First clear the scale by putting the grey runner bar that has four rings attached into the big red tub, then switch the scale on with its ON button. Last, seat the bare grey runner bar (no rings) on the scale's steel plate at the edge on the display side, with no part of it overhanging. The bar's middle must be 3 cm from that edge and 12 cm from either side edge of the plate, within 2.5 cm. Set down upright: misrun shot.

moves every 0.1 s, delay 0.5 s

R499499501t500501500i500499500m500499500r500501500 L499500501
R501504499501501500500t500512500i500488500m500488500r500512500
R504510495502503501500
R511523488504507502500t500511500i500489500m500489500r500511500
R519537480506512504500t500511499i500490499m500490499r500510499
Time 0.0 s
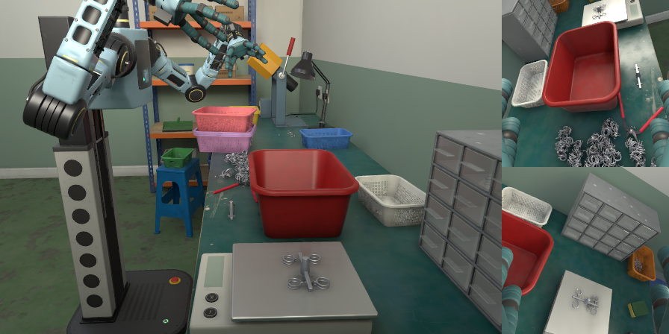C519 R486496448587549500524457413111t519434631i519566631m481566631r481434631e404535432 L496520586527552419407535491112t519566631i519434631m481434631r481566631e438549657

R525549474508515505500t500511500i500489500m500489500r500511500
R528556471509517505500t500511500i500489500m500489500r500511500
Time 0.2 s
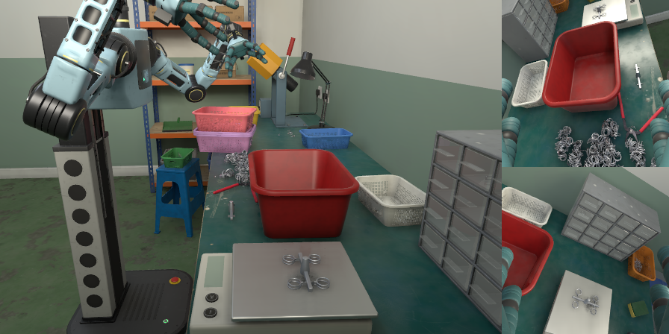C519 R486496448587549500524458413109t519437632i519563632m481563632r481437632e404535432 L496520586527552419407535491112t519566631i519434631m481434631r481566631e438549657

R528559470510518505500t500512500i500489500m500489500r500511500
R528560469510518505500t500512500i500489500m500489500r500511500
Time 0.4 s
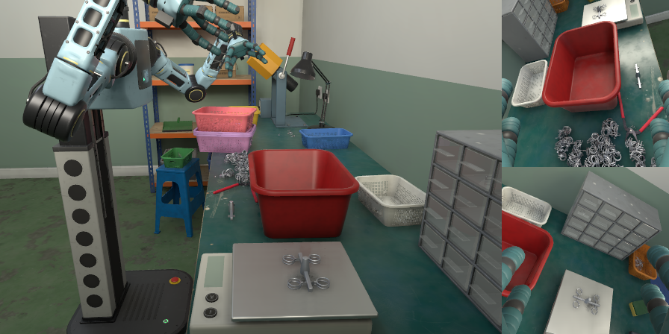C519 R487499447586550498522459411092t519446631i519555632m481555632r481445632e403537433 L496520586527552419407535491112t519566631i519434631m481434631r481566631e438549657

R528560470510518506500t500512500i500489500m500489500r500511500
R528561469510518506500t500512500i500488500m500488500r500512500
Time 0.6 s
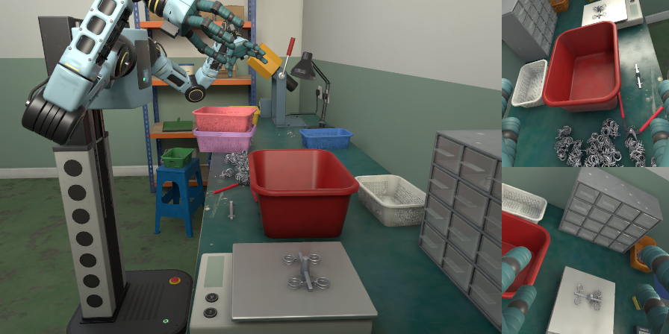C519 R492506443585553494516464408079t519453631i519549631m481549631r481451631e401539434 L496520586527552419407535491112t519566631i519434631m481434631r481566631e438549657

R527562470510518506500t500505500i500488500m500488500r500512500
R527562470509518505500t500505500i500495500m500495500r500505500
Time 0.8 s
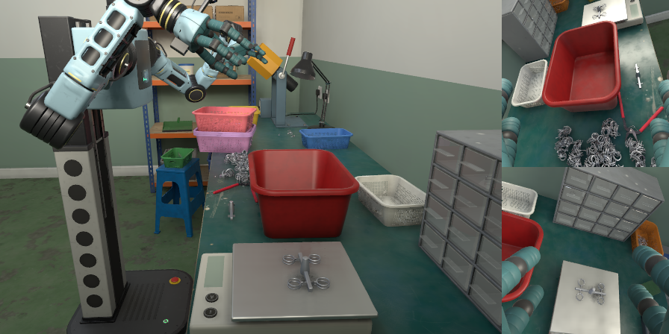C519 R496516438582556489508469405067t519460631i519543631m481543631r481457631e400541435 L496520586527552419407535491112t519566631i519434631m481434631r481566631e438549657

R526562470509518505500t500501500e512487493
R526562470510519506500t500508499i500492498m500492498r500508498e518483491
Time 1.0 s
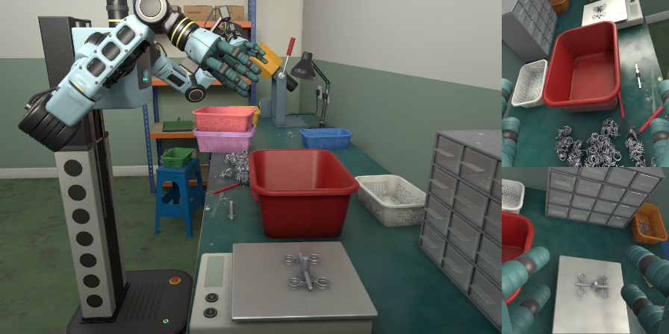C519 R501526433579559484500475403053t519467631i519536631m481536631r481464631e399541435 L496520586527552419407535491112t519566631i519434631m481434631r481566631e438549657

R526563471510519506500t500502499i500497499m500497499r500503499
R526563471510518506500t500505499i500490498m500490498r500510498
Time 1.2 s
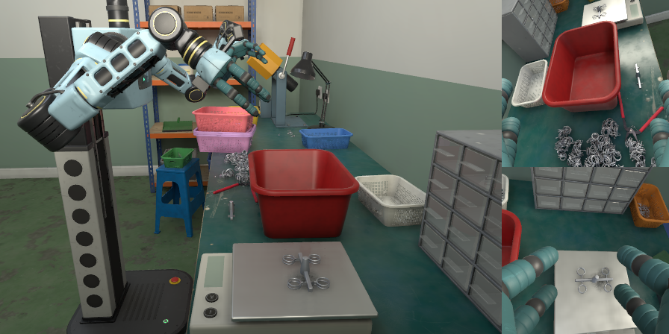C519 R506536428575563481491481402040t519473631i519530632m481530632r481470632e399541435 L496520586527552419407535491112t519566631i519434631m481434631r481566631e438549657

R525563472509518505500t500497500i500501500m500501500r500499500
R523561470509518505500i500502501m500502501e539479496
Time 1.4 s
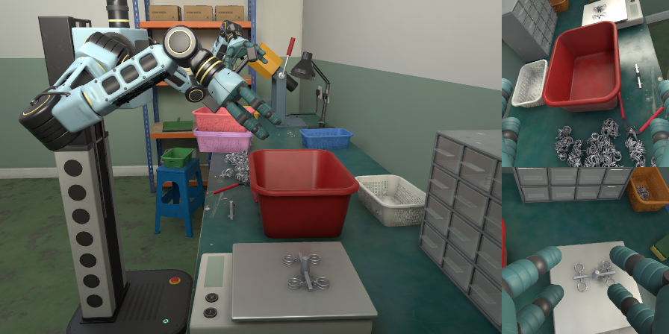C519 R511546423571567477482485403036t519475631i519527632m481527632r481472632e401539434 L496520586527552419407535491112t519566631i519434631m481434631r481566631e438549657

R518552472508516504500r500496501e536497503
R513539477506513503500e530512508
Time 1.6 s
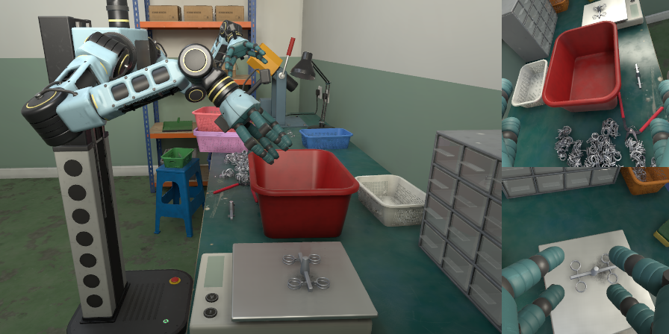C519 R515556418566571474472490404029t519478631i519524631m481524631r481476631e405536433 L496520586527552419407535491112t519566631i519434631m481434631r481566631e438549657

R508525486504508502500i500501500m500501500 L498499501
R504512494
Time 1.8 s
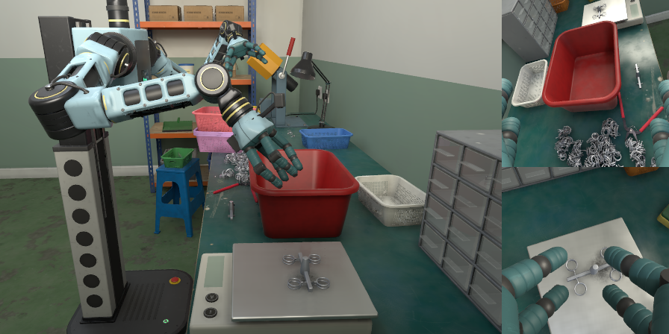C519 R520567414561575472464495407026t519479630i519521630m481521630r481479630e410532431 L496520586527552419407535491112t519566631i519434631m481434631r481566631e438549657

hold
hold
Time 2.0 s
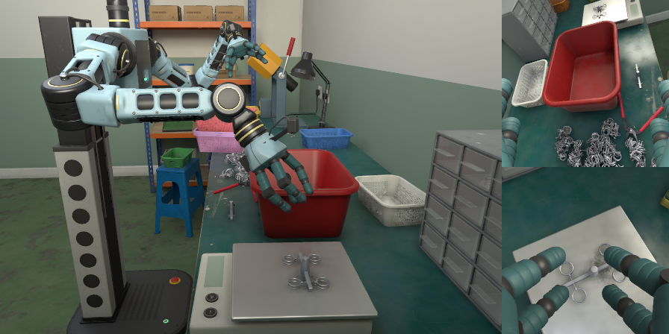C519 R523577409555578470455498411031t519476631i519524631m481524631r481476631e416530431 L496520586527552419407535491112t519566631i519434631m481434631r481566631e438549657

hold
hold
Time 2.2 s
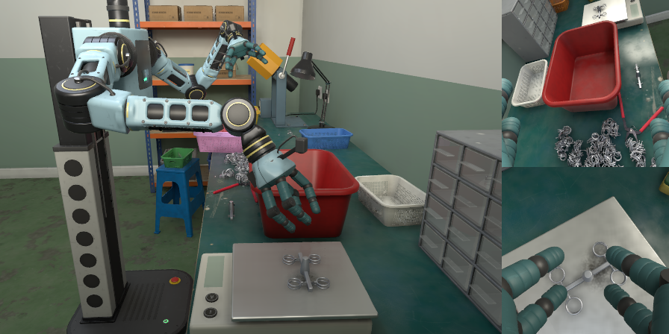C519 R525582406552579469450500414032t519476631i519524631m481524631r481476631e420532432 L496520586527552419407535491112t519566631i519434631m481434631r481566631e438549657

hold
R499499501
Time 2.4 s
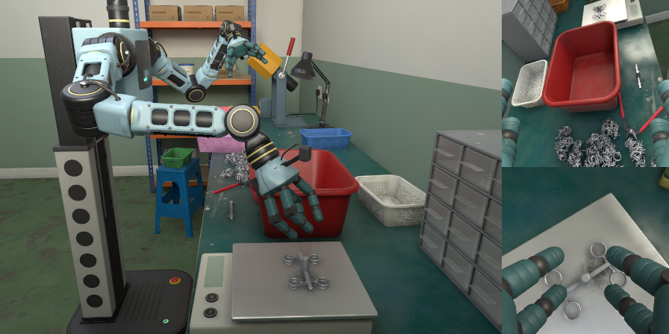C519 R526583405552580469449500414032t519476631i519524631m481524631r481475631e421533433 L496520586527552419407535491112t519566631i519434631m481434631r481566631e438549657

hold
R498498502
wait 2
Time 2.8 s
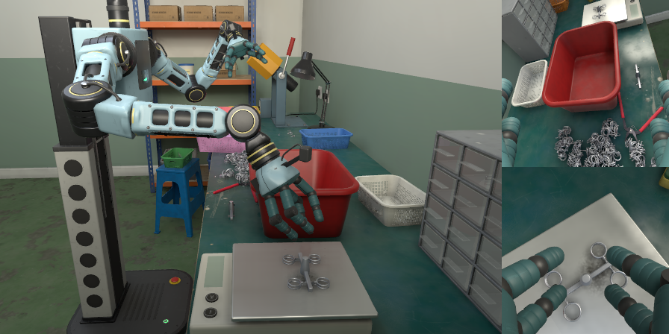C519 R526584406552580469449500414032t519476631i519525631m481525631r481475631e421533433 L496520586527552419407535491112t519566631i519434631m481434631r481566631e438549657

hold
R501506498
R505516496
R508531494
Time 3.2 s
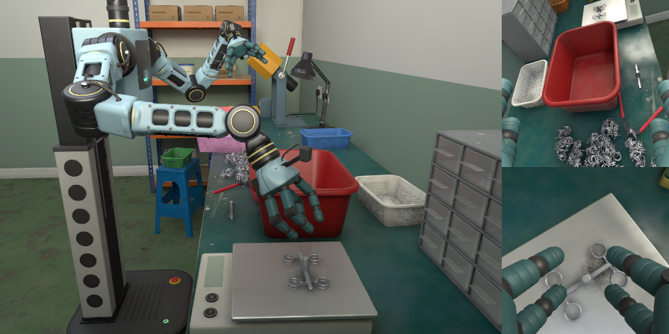C519 R526583406552580469449500414032t519476631i519525631m481525631r481475631e421533433 L496520586527552419407535491112t519566631i519434631m481434631r481566631e438549657

R509540494
R506539496
R503531499
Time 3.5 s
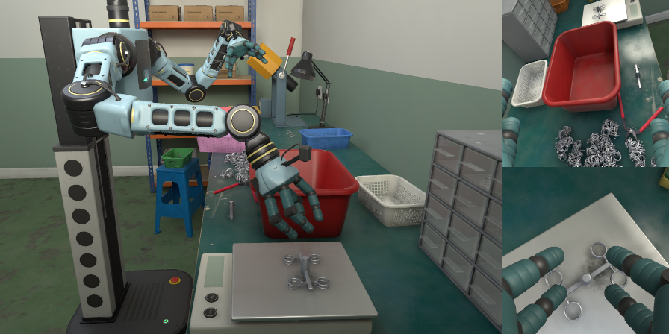C519 R525583406552580469449500414032t519476631i519525631m481525631r481475631e421533433 L496520586527552419407535491112t519566631i519434631m481434631r481566631e438549657

R500518500
hold
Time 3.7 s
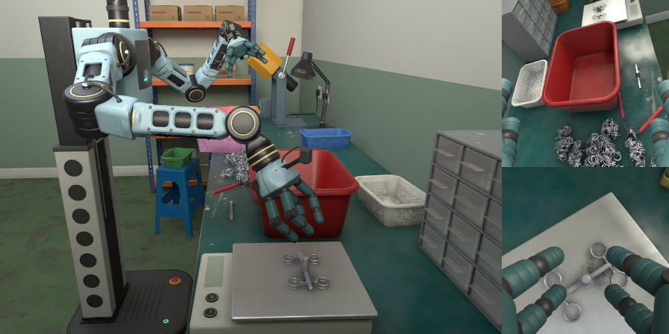C519 R526586405552580469449500414032t519476631i519525631m481525631r481475631e423536435 L496520586527552419407535491112t519566631i519434631m481434631r481566631e438549657

hold
R499500501
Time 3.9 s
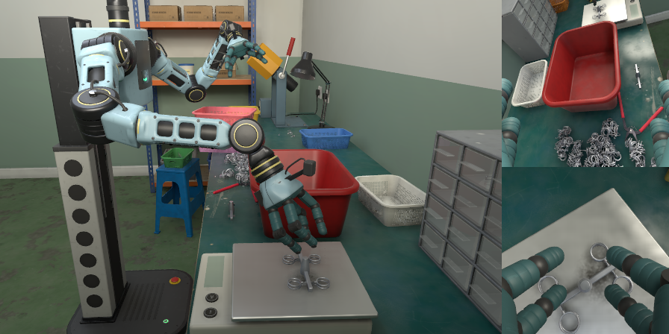C519 R528593404552580470449500414032t519476631i519525631m481525631r481475631e426540437 L496520586527552419407535491112t519566631i519434631m481434631r481566631e438549657

hold
hold
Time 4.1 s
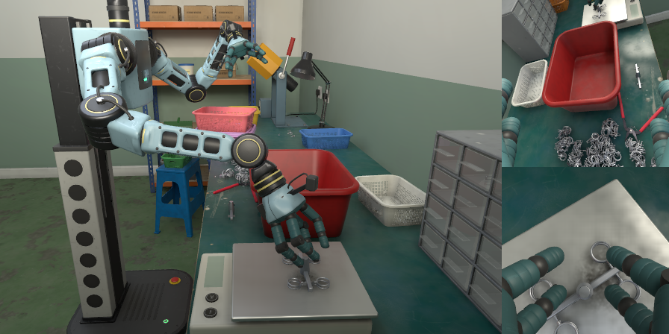C519 R529598403552580470449500414032t519476631i519525631m481525631r481475631e427542438 L496520586527552419407535491112t519566631i519434631m481434631r481566631e438549657

R500500501t500504500i500495500m500495500r500505500
R500501501
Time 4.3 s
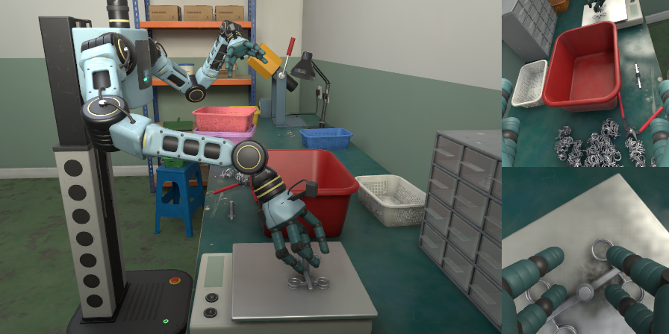C519 R529600403552580469449500414032t519476631i519525631m481525631r481475631e427542438 L496520586527552419407535491112t519566631i519434631m481434631r481566631e438549657

Rt500504500i500495500m500495500r500505500
Rt500504500i500495500m500495500r500505500
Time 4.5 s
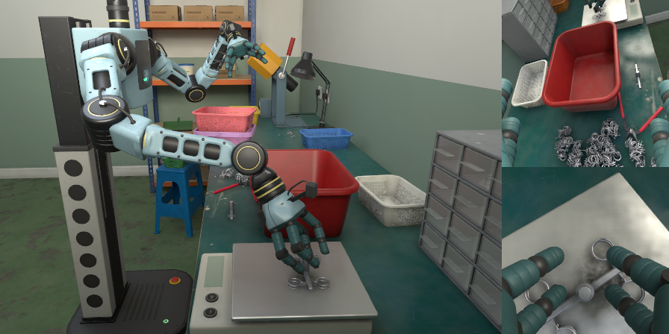C519 R529600403552580469449500414032t519476631i519525631m481525631r481475631e427542439 L496520586527552419407535491112t519566631i519434631m481434631r481566631e438549657

Rt500504500i500495500m500495500r500505500
Rt500504500i500495500m500495500r500505500
Rt500504500i500495500m500495500r500505500
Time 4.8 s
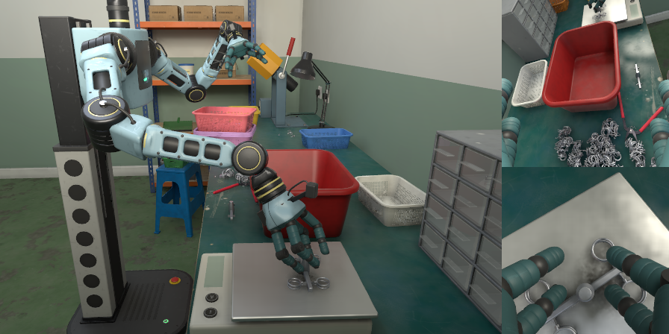C519 R529600403552580469449500414029t519477631i519523631m481523631r481477631e427543439 L496520586527552419407535491112t519566631i519434631m481434631r481566631e438549657

Rt500504500i500495500m500495500r500505500
Rt500504500i500495500m500498500r500505500
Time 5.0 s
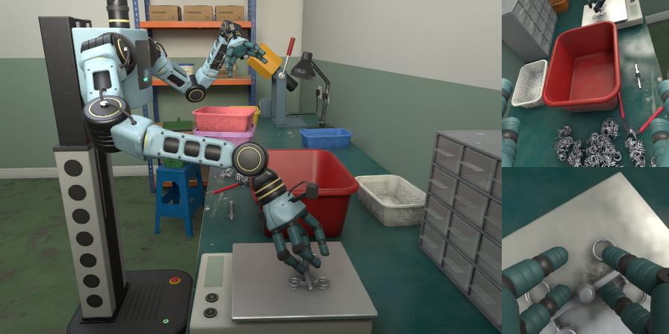C519 R529600403552580469449500414024t519480631i519520631m481520631r481480631e427543439 L496520586527552419407535491112t519566631i519434631m481434631r481566631e438549657

Rt500504501i500495500m500500499r500500499
Rt500504500i500495500m500500499r500500499
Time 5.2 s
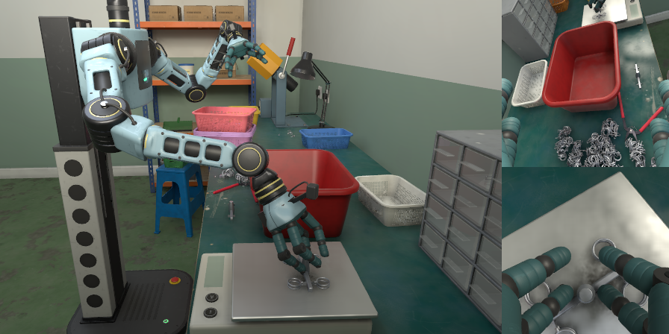C519 R529600403552580469449500414018t519482631i519517631m481517631r481483631e427543439 L496520586527552419407535491112t519566631i519434631m481434631r481566631e438549657

Rt500505500i500495500
Rt500505500i500495500
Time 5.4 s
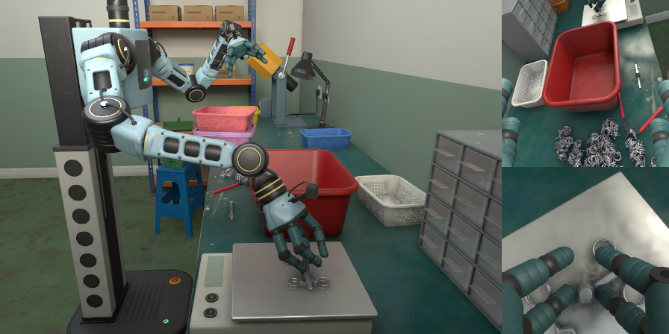C519 R529600403552580469449500414013t519485631i519514631m481515631r481486631e427543439 L496520586527552419407535491112t519566631i519434631m481434631r481566631e438549657

Rt500505500
Rt500501499i500498499m500498499r500502499
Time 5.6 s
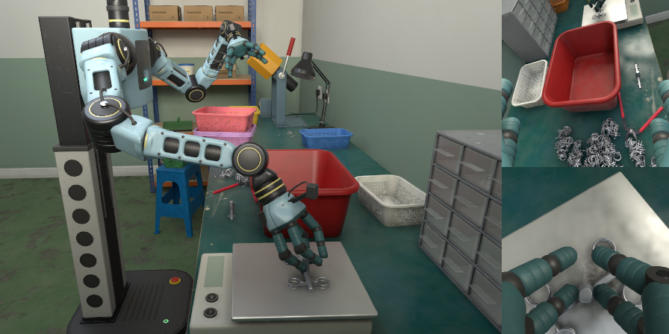C519 R529600403552580469449500414008t519487631i519511631m481515632r481486632e427543439 L496520586527552419407535491112t519566631i519434631m481434631r481566631e438549657

Rt500503498i500493497m500493498r500507498
Rt500502498i500495497m500495498r500505498
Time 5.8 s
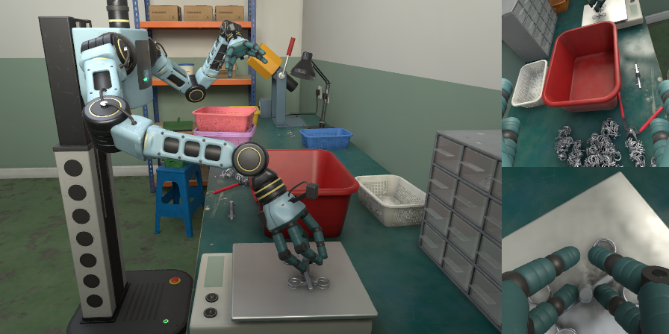C519 R529600403552580469449500414003t519490631i519509631m481515631r481486631e427543439 L496520586527552419407535491112t519566631i519434631m481434631r481566631e438549657

Ri500495498m500495499r500505499
hold
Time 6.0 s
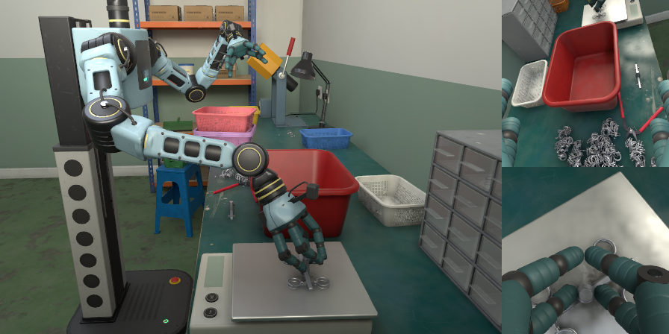C519 R529600403552580469449500414000t519492631i519506631m481515631r481485631e427543439 L496520586527552419407535491112t519566631i519434631m481434631r481566631e438549657

hold
R499497501
R499495501
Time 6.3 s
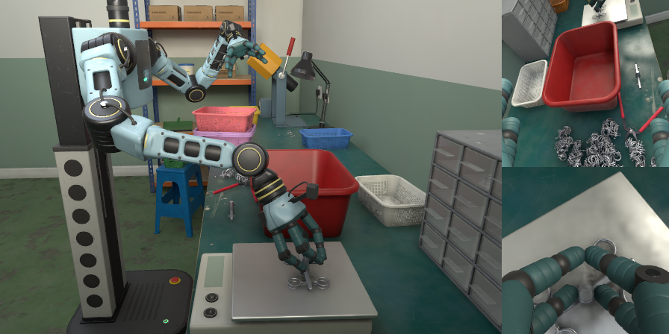C519 R529600403552580469449500414000t519493630i519505631m481514631r481487631e427543439 L496520586527552419407535491112t519566631i519434631m481434631r481566631e438549657

R499489501
R499482502
R499470507
R500462512
R500463514i500496498
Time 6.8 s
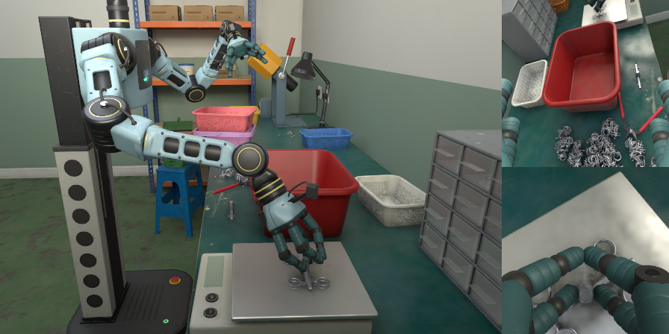C519 R529600403552580469449500414000t519493630i519505631m481514631r481487631e427543439 L496520586527552419407535491112t519566631i519434631m481434631r481566631e438549657

R500471514
R499482511t500502499
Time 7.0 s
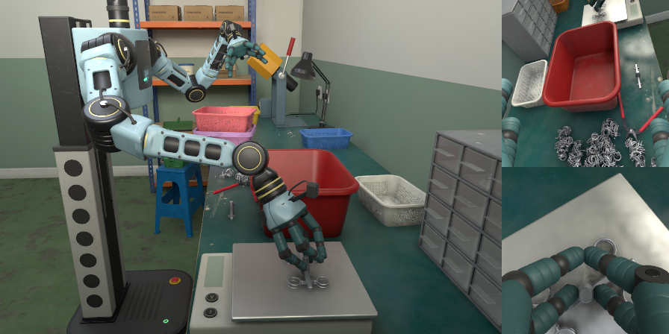C519 R529599403552580469449500414000t519493630i519505631m481514631r481486631e427542438 L496520586527552419407535491112t519566631i519434631m481434631r481566631e438549657

hold
R499496503i500497498
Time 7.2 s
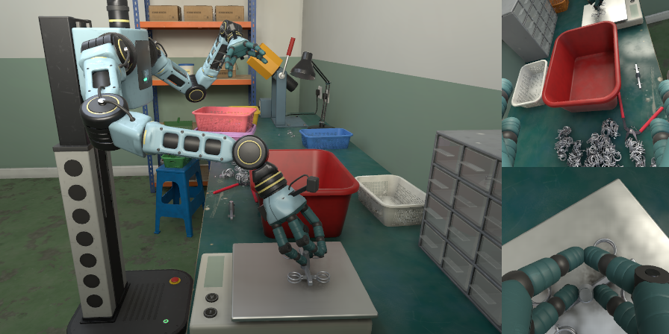C519 R529594404552580469449500414000t519493630i519505631m481514631r481486631e426539437 L496520586527552419407535491112t519566631i519434631m481434631r481566631e438549657

hold
hold
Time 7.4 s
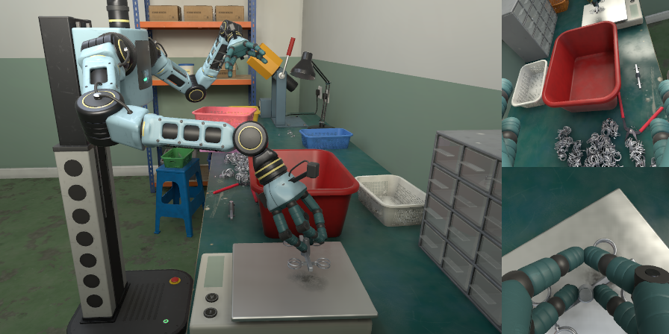C519 R529588407552580469449500414000t519492630i519505631m481514631r481486631e425537435 L496520586527552419407535491112t519566631i519434631m481434631r481566631e438549657

hold
R500496509500499500500
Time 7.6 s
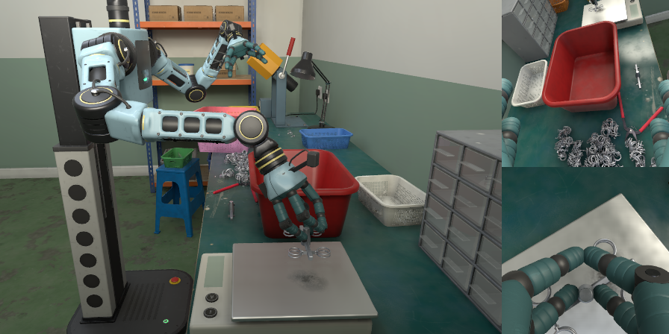C519 R529586408552580469449500414000t519492630i519505631m481514631r481486631e425536435 L496520586527552419407535491112t519566631i519434631m481434631r481566631e438549657

R501492518500497500500
R504486534500494500500e501503502
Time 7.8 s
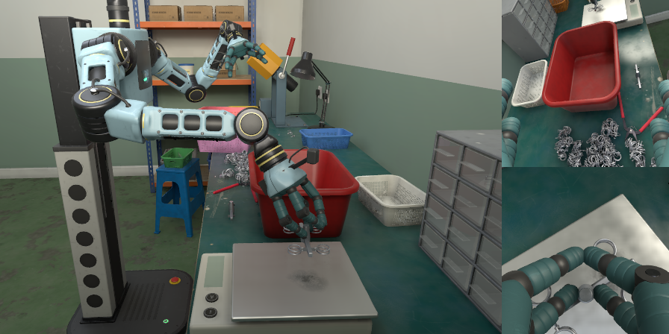C519 R529585408552580469449500414000t519492630i519505630m481514631r481486631e425536435 L496520586527552419407535491112t519566631i519434631m481434631r481566631e438549657

R507481548500492500500
R509477559500490500500
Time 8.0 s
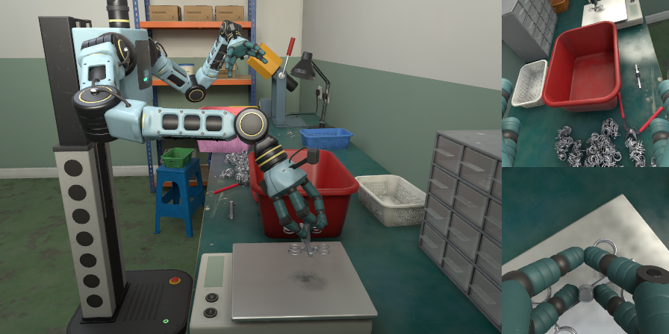C519 R529585408552580469449500414000t519492630i519506630m481514631r481486631e425536435 L496520586527552419407535491112t519566631i519434631m481434631r481566631e438549657

R510475564500489501500
R510476567500488501500
